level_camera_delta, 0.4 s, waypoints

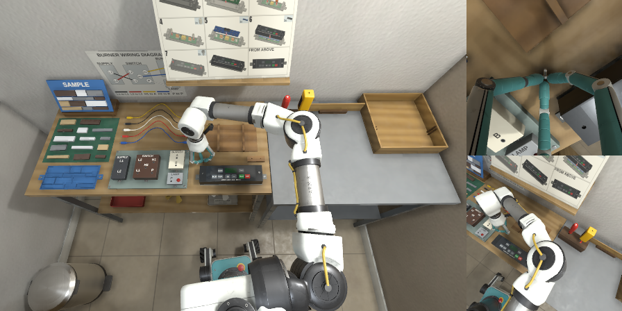R -142 933 432, -1 100 0, 38 0 -93, 4, tips 0 -9 200, 9 7 200, -4 3 199. Camera 952, 0 90 44, 100 0 0

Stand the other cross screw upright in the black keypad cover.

R500476499499500500497t500502499i497498499m500500500
